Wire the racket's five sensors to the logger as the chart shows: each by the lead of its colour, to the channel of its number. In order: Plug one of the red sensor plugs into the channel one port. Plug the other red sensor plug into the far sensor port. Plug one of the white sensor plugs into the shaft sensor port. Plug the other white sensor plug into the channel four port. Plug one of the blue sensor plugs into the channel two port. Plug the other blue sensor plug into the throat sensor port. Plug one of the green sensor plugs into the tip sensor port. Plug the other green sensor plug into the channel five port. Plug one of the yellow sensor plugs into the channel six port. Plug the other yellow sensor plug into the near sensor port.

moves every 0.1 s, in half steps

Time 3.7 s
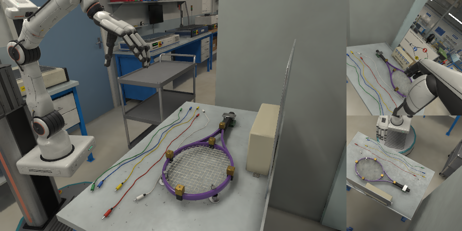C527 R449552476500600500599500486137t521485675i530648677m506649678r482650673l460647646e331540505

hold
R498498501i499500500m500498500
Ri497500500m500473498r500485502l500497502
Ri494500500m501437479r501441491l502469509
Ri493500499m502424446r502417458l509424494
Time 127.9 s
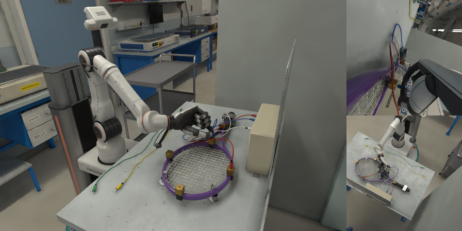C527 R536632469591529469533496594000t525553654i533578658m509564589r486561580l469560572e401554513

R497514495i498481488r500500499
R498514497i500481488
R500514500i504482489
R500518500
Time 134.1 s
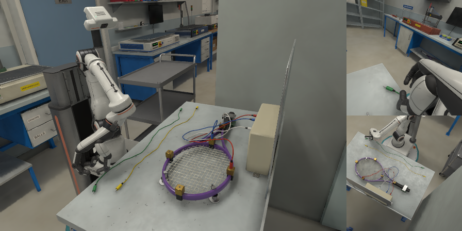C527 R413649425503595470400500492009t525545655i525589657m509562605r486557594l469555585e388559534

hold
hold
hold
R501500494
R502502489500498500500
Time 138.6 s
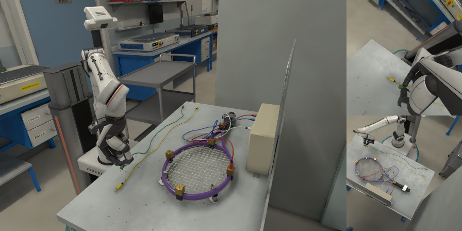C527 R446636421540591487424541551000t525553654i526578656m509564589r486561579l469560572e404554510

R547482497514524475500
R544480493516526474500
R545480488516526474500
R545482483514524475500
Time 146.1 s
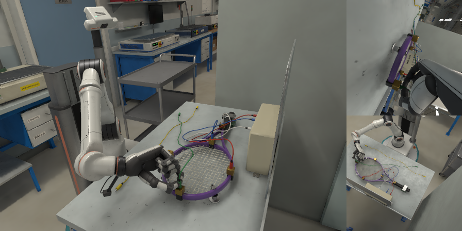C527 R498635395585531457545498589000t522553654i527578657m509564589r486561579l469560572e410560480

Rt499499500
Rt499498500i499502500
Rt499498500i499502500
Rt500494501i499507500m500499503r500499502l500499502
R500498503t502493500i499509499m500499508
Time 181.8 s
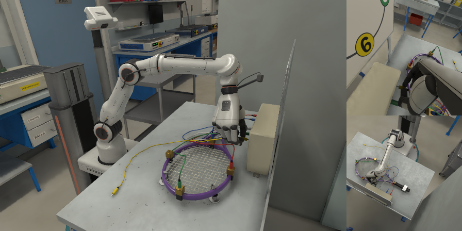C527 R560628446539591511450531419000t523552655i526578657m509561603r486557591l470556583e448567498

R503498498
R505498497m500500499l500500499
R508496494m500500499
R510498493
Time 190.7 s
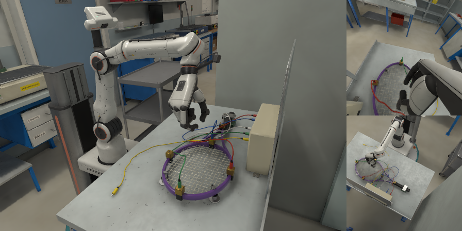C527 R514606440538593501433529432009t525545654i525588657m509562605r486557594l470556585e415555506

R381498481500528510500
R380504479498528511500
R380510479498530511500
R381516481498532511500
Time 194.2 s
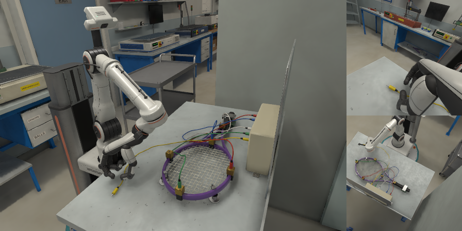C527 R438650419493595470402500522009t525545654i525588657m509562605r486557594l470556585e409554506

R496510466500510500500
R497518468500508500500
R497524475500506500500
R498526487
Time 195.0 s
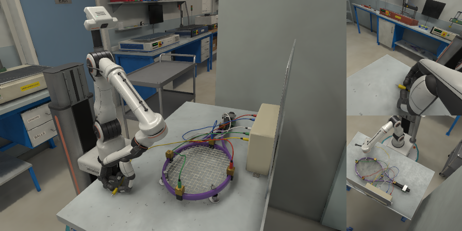C527 R437658412491595471404500529004t525549654i526584656m509562605r486557594l470556585e415556498

Rt499502500i500495500
Rt499502500i500495500
Rt499503500i500495500
Rt500499500i500499500
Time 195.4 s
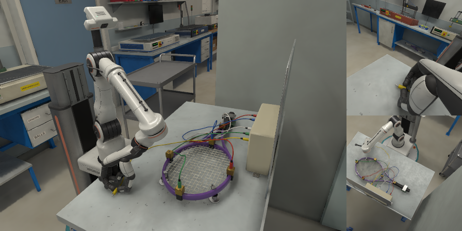C527 R437658412491595471404500529000t524551654i526579657m509562605r486557594l470556585e415556498

Rt501504498i501496497m500500497r500500497l500500498
Rt501509496i502492495m500499495r500500496l501500496
R500502500t501510496i502490495r500500496
Rt501509497i501492496m500500495r500500496l501501496
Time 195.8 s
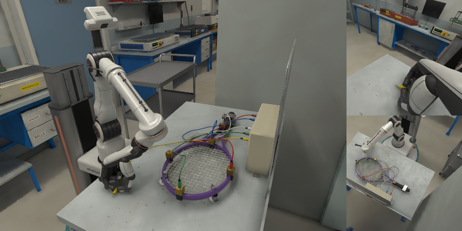C527 R437658412491595471404500529000t525552653i527578655m509561601r486557590l470556581e415556498

Rt501509497i501491496m500500495r500500496l501501496
Rt501510496m500500496r500501496
R498502501i502490495m500500496r500501496l500501497
R498500501t501511496m500500496r500501496l500501497
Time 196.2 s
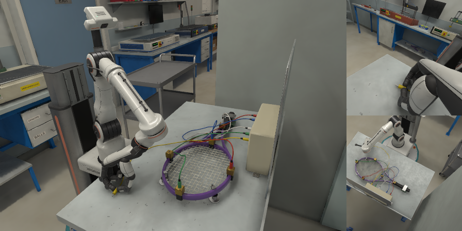C527 R437658412491595471404500529000t525552653i526578656m509561596r486557586l470557577e415556498

R498494501m500500496r500501496l500501497
R500482500m500501496r500501497l500501497
R504466502502504496500t501507497i501493497r499501497
R509456506505508489500t501504498i501496498m500502498r499502498l500501498
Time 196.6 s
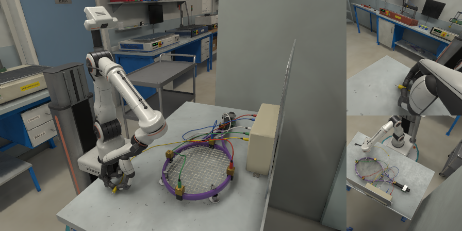C527 R437654412492596472405501530000t525553654i526578656m509562590r486558581l469559573e414556499

R514456510510514483500i501495498l500501499
R522462514514518478500t501506497i501494497m500501499r500502499
R529470517516520474500t501505498i501495498r500502499
R533474519518520473500t501506497i501494497
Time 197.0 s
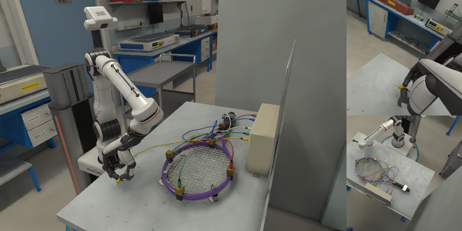C527 R441647415502598479409511540000t525552654i526578656m509564589r486560579l469560572e412555499

R534476520518520473500t501507497i501493496
R533480523516520474500t501508496i501491495
R533480523516520474500t501510496i502490495
R535480522518520473500t501511495
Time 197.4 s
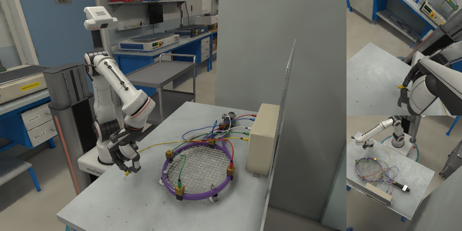C527 R451641420521597491422523558000t525552654i526578656m509564589r486561579l469560572e412555498

R535480522517520471500i502490495
R533482523517520471500t502512495i502489495
R533480526518520473500
R533480526518518473500
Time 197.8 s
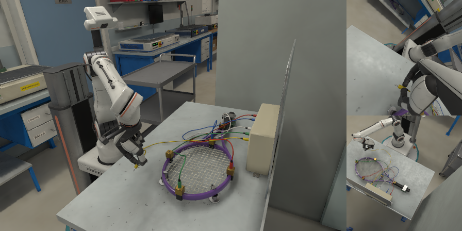C527 R460637426540592498437528572000t525553654i526577657m509564589r486561579l469560572e411555498

R534480525517520471500
R532482524517520471500
R530480525518520473500
R531478527518520473500
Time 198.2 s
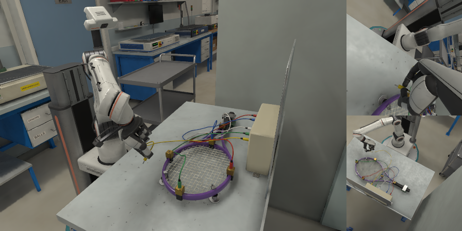C527 R467633431555583501453530583000t525553654i526577657m509564589r486561579l469560572e409555499

R530474525515520472500
R527472525515520472500
R524470524517520471500
R523468526518520473500
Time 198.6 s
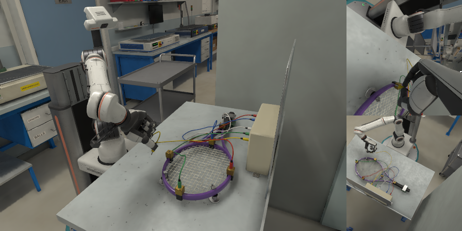C527 R475626436571570501473527592000t525553654i526577657m509564589r486561579l469560572e406554504

R520468525518520473500
R520468525517520471500
R526472526515518472500
R530476528516518474500
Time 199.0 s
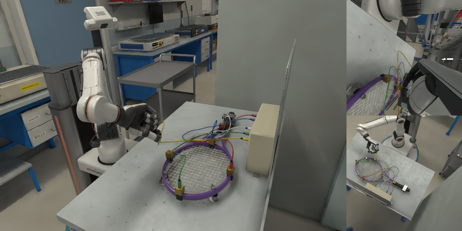C527 R481617442585553496494517598000t525553654i526577657m509564589r486561579l469560572e404554511

R531486527516518474500
R527500525514518475500
R520516518512516479500
R510526510510512483500
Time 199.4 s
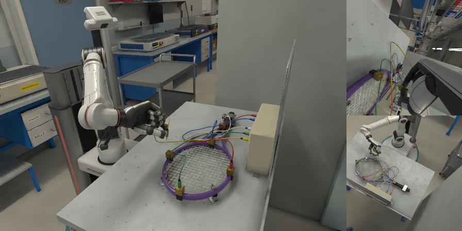C527 R488616446592538489510506599000t525553654i526577657m509564589r486561579l469560572e402554516

R502532506508510487500
R500532503505508489500t502510495i502491495
R498524501503504493500t501512495i502488494
R498516501t501510495i502489494
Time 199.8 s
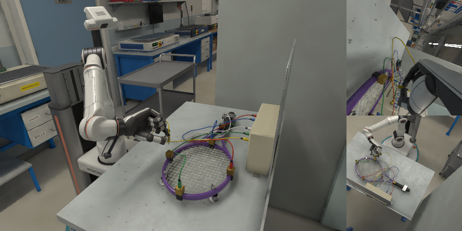C527 R488622447594531485516500599000t525553655i527577657m509564589r486561579l469560572e403554515

R500508500t501507497i501493496
Rt501506497i501494497
hold
Rt500504498i500495498m500500501r500500501l501499501
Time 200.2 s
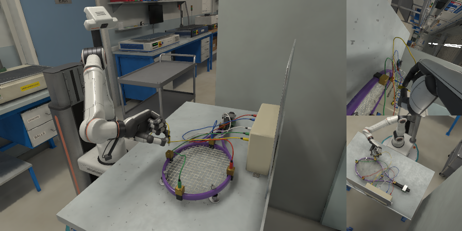C527 R488623447594531485516500599000t525552655i527577657m509564589r486561579l469560572e403554515

Rm500499503r500499503l501499502
hold
Rm500499504r500499503l501499503
hold
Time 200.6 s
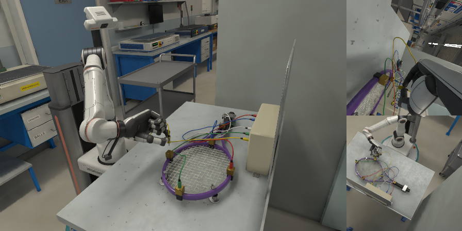C527 R488623447594531485516500599000t524552655i526577657m509562593r486560583l470558575e403554515

hold
R498502501502500499500
R498506501503500498500
R498514501504500499500
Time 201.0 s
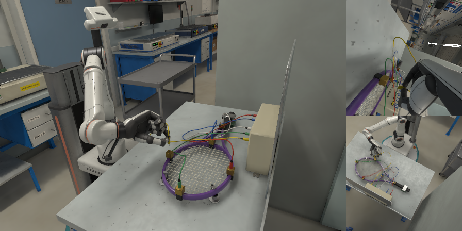C527 R488624447594530485516499599000t524552655i526577657m509562594r486560584l470558576e403554514

R500520500506500498500
R500522500506500498500
R498522501506500498500
R498520501
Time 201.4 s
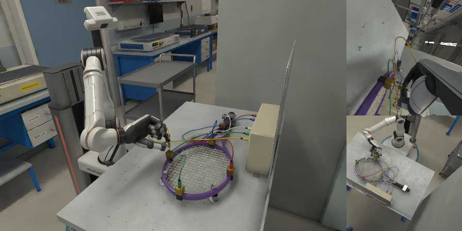C527 R488629447594530487516494599000t524552655i526577657m509562594r486560584l470558576e404554510

R500518500
R500514500
R500510500
R500506500
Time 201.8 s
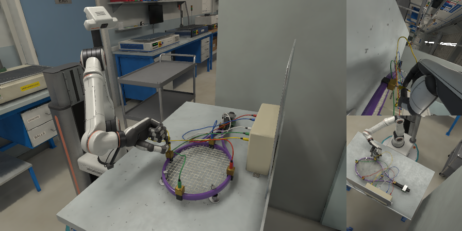C527 R488632447595530487516494599000t524552655i526577657m509562594r486560584l470558576e404554508

hold
R500504500
Rt501505498m500500501
Rt501506498i501494497
hold
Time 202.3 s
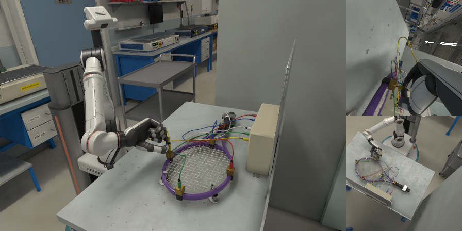C527 R488632447594530487516494599000t523552655i526578657m509562594r486560584l470558576e405554507

Rt502507497i501493496
R500504500i501494497m500500501r500499501l500499501
R499508498t502505498m500500502r500499502l500499502
R499508498m500500503r500499502
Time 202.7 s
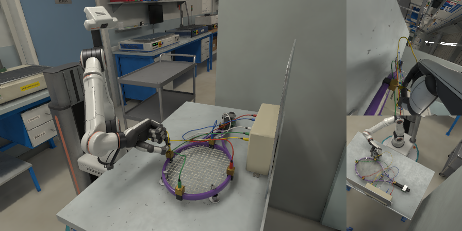C527 R488633447594530487516494599000t523552655i526577657m510562595r486559585l469557577e405554507

Ri501495498m499500503r500500503l501500502
R500504500m499500503l501500502
R502506499
R502510499
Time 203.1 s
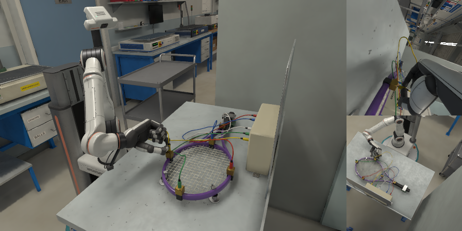C527 R488633447594530487516494599000t523552655i526578657m509562598r486559588l470557579e405554507

R500512500
R500514500m500500501r499499501l500500501
R500514500
R500514500
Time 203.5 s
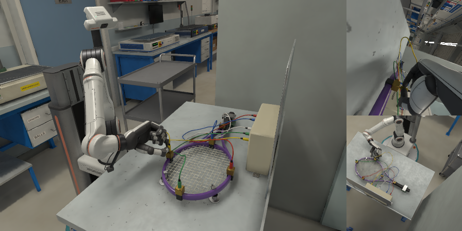C527 R488635447594530487516494599000t523552655i526578658m509562599r486558588l469557580e405554505

R500514500t502506497i501493496m500501500r500500499l501500499
hold
Rt502507497i501492496m500500499r500501498
hold
Rt503509497i502491495m500500498l500500499
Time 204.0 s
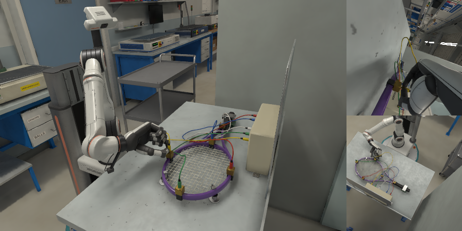C527 R488636447594530487516494599000t523552654i526578658m509562598r486559587l470557579e405554504

Rr500500499
R503500500t502505497i501495496m500500501r500500501l501500500
R503498500t502499499i500502498m500499504r500499504l501500502
Rt501495500i499508499m500498506r500497505l500500502
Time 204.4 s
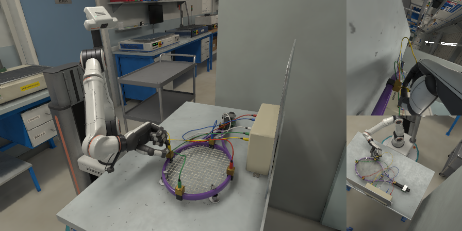C527 R488636447594530487516494599000t524552654i526579656m509561600r486558589l470557580e405554505

R500498500t501494501i499508500m500499505r500498505l500499502
Rm500500503r500500503l500500502
R500496500t500498500m500501502r500501502l500500502
R502490499m500501502l500500502
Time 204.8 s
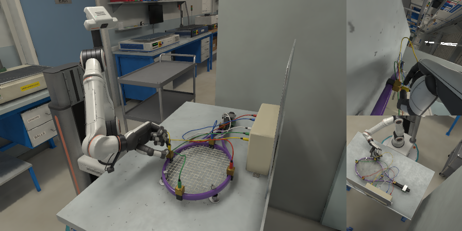C527 R488635447594530487516494599007t524546655i525587657m509561604r486557593l469556582e405554505

R504482499
R506476498t500501500l501499501
R506476498t500504500i500497500l501499501
R503484498t500505500i500495500
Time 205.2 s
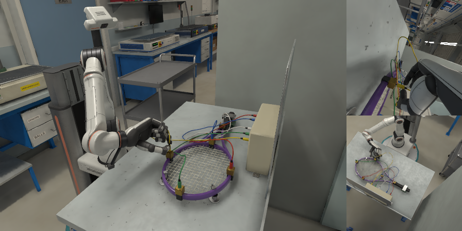C527 R489631446594530487516494599004t524549654i525585657m509561605r486557594l470555584e405554507

R502492499t500504500i500495500
R500496500t500503500i501495500
Rt500503500i501495500
Ri501495500
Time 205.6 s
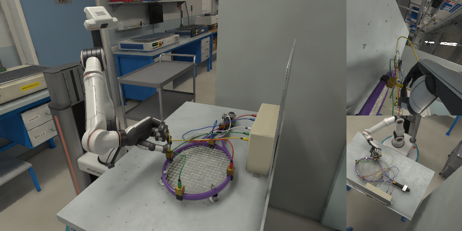C527 R489630446594530487516494599000t524553655i526580657m509561605r486557594l470555584e405554507

Rt500503500i500499499
R500498500t500502499i500496498
Rt502509495i502489494m500500497r500501497l500501497
Rt502515492i503483491m500499495r500500496l501501496
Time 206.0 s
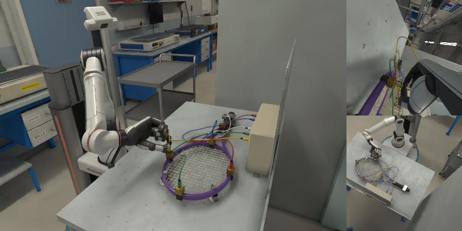C527 R489630446594530487516494599000t525554654i526577656m509561603r486557592l470556582e405554508

Rr500500496
Rt501510495i502490494m500500495r500500496l501501496
Rt501507497i502493497m500500495r500500496
Rm500500495r500501496l501501497
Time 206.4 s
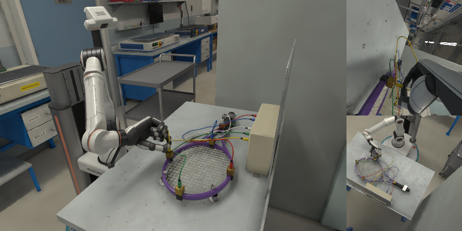C527 R489630446594530487516494599000t525554654i527577656m509561597r486557587l470557578e405554508

Rm500500496r500501496l500501497
Rt501508496i501491495m500500496r500501496l500501497
R500502500t501510495i501489494m500501496r499501496l500501497
Rt501512494i501488493r499501497l500501497
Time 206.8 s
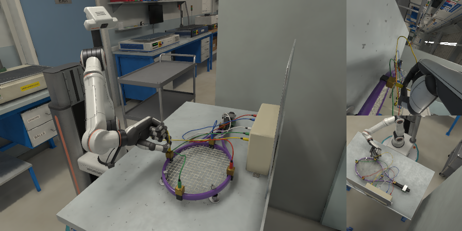C527 R489630446594530487516494599000t525555654i526577656m509561591r486558582l470559574e405554508

Rt501514493i502486492m500502498r499502498
Rt502515492i503485491m500502498r500502498
Rt503517491i504484490r500502499
Rr500502499
hold
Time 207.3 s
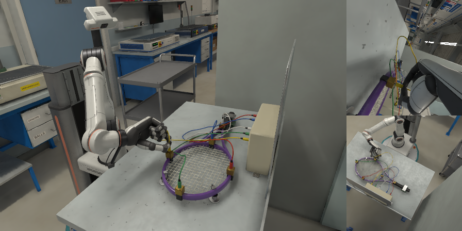C527 R489630446594530487516494599000t524555654i526576656m509564589r486560580l469559572e405554508

R500502500t502515493i503485492
R499506498t502516492i503484491
R499510498
R499514498i502483490
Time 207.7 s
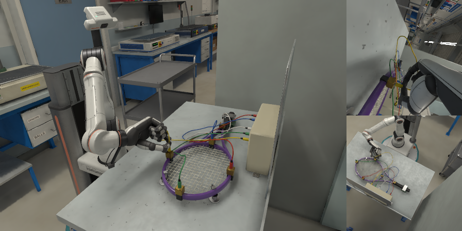C527 R489630446594530487516493598000t525556654i529577657m509564589r486561580l469559572e405554507

R500518497
R500516497
R500516500
R500518500
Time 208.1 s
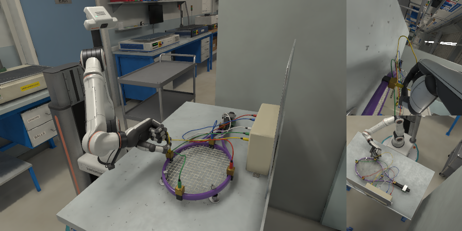C527 R489632446594530486516493598000t523556654i526577656m509564589r486561580l469559572e405554506

R500522500
hold
hold
R502522499
R500524500
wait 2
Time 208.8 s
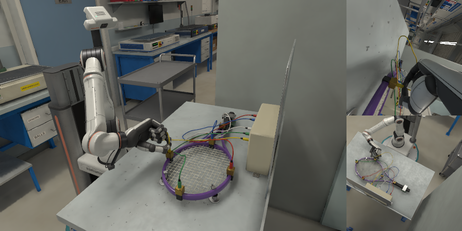C527 R489632446594530486516493598000t522556654i526577656m509564589r486561580l469559572e405554506

R500508500
R500494500t503509495i502489494m500500503r500499502l501499502
R502494499t502498499i500501498m500500506r500497509l501497508
R500494500498500497500t501490502i499510500m500497511r500498507l501498507
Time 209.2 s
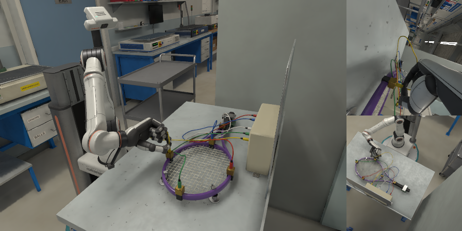C527 R489631446594531487516494598000t524555654i526577656m509563591r486560581l469558573e405554507

R500496500t500489502i498511501m499499512r500498510l501498509
Rt500491501i499509501m499500509r500499507l500499506
Rt500497499i500503500m499500505r500498504l500499503
R498498501m500500505r500500502l500500501
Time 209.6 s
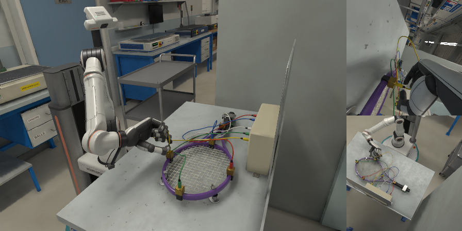C527 R489631446595530486516494599010t524544655i525589657m509562605r486557593l470555584e405554507

R491496501t500501500i500499500
R482494503
R465488505m500501501
R448484510500502500500t500497500i499503500m500501500
